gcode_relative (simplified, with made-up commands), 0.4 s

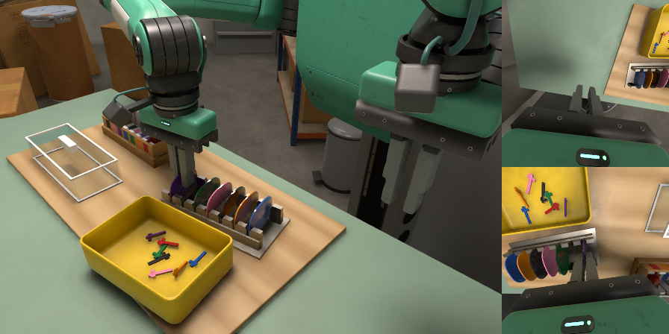R 536 28 921, 0 0 -100, 39 -92 0, 4. L 435 336 1037, -1 1 -100, 20 -98 -1, 12. Camera 732 488 1267, -48 -68 -56, -82 58 0

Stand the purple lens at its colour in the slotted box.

T1 G91 G1 X0.2 Y0.0 Z8.0 A0.0 B0.0 C0.0 S0.3
